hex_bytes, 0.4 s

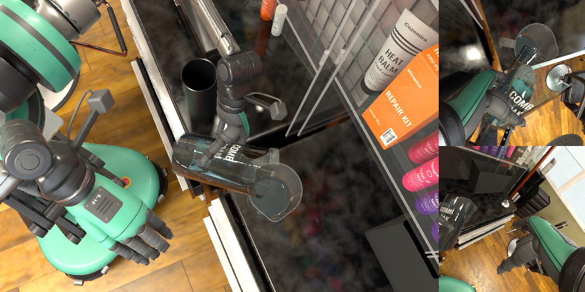R -126 644 84, 0 100 0, 81 0 -59, 96, tips 15 -12 123, 21 106 124, 4 106 125, -13 107 122, -28 104 102. L 0 847 225, -51 47 -72, -46 -85 -23, 94, tips 14 9 124, 20 -100 125, 4 -98 125, -13 -98 121, -28 -92 108. Camera 1030, 1 96 29, 100 -1 0

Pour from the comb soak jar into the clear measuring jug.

80080080080080080000080080080080080080080080080080080080080080080082284A7DC7957946FB2E2800800800800800800800800800800800800800800800
